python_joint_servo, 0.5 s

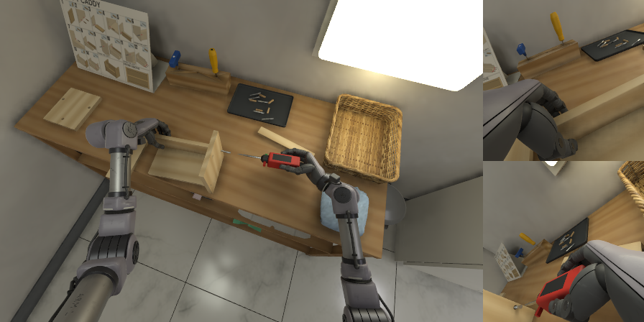R joints -1 12 102 71 -46 32, 521 -149 860, 18 97 -16, 96 -20 -18, 35, tips 15 20 124, 23 71 125, 5 71 125, -13 70 121, -32 64 109. L joints 27 13 80 35 -75 -9, 615 291 837, -6 -27 -96, -98 22 0, 36, tips 15 -21 125, 23 -72 125, 5 -72 125, -13 -73 122, -34 -73 109. Torso joints 438. Base. Head 0 66. Camera 220 0 1528, 41 0 -91, 0 -100 0
right.servo_j([-0.021, 0.206, 1.776, 1.244, -0.807, 0.560])
right.gripper.move(0.035)
right.move_thumb(0.015, 0.020, 0.124)
right.move_index(0.023, 0.071, 0.125)
right.move_middle(0.005, 0.071, 0.125)
right.move_ring(-0.013, 0.070, 0.121)
right.move_little(-0.032, 0.064, 0.109)
left.servo_j([0.479, 0.235, 1.397, 0.612, -1.305, -0.155])
left.gripper.move(0.036)
left.move_thumb(0.015, -0.021, 0.125)
left.move_index(0.023, -0.072, 0.125)
left.move_middle(0.005, -0.072, 0.125)
left.move_ring(-0.013, -0.073, 0.122)
left.move_little(-0.034, -0.073, 0.109)
torso.move(0.438)
base.move(0.000, 0.000, 0.000)
head.move(0.000, 1.150)

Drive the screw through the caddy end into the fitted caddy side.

right.servo_j([-0.021, 0.209, 1.778, 1.245, -0.807, 0.562])
right.gripper.move(0.020)
right.move_thumb(0.022, 0.068, 0.102)
right.move_index(0.021, 0.043, 0.115)
right.move_middle(0.005, 0.055, 0.119)
right.move_ring(-0.013, 0.063, 0.120)
right.move_little(-0.031, 0.065, 0.109)
left.gripper.move(0.026)
left.move_thumb(0.015, -0.027, 0.125)
left.move_index(0.023, -0.069, 0.125)
left.move_middle(0.005, -0.067, 0.125)
left.move_ring(-0.013, -0.069, 0.122)
left.move_little(-0.033, -0.068, 0.109)
